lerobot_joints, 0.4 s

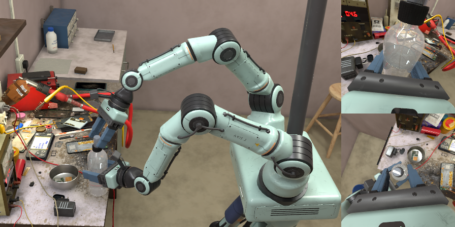R joints -50 48 -46 81 34 34 143, 550 38 981, 46 28 -85, 51 -86 0, 50. L joints -12 56 -18 103 144 57 6, 565 31 852, 80 -54 -26, -56 -83 0, 66. Torso joints 325. Camera 408 1111 1758, -7 -85 -53, -100 3 8
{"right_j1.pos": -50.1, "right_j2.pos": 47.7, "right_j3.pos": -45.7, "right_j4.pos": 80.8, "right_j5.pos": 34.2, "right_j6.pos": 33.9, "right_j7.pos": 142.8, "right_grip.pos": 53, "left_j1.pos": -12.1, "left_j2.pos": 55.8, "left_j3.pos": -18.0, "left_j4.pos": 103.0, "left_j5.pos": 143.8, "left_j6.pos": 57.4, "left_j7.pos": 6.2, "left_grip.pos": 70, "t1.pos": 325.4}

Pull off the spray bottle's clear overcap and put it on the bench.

{"right_j1.pos": -50.1, "right_j2.pos": 47.8, "right_j3.pos": -45.7, "right_j4.pos": 80.7, "right_j5.pos": 34.3, "right_j6.pos": 33.8, "right_j7.pos": 142.8, "right_grip.pos": 11, "left_j1.pos": -12.1, "left_j2.pos": 55.9, "left_j3.pos": -18.0, "left_j4.pos": 102.8, "left_j5.pos": 143.7, "left_j6.pos": 57.3, "left_j7.pos": 6.3, "left_grip.pos": 60, "t1.pos": 325.3}
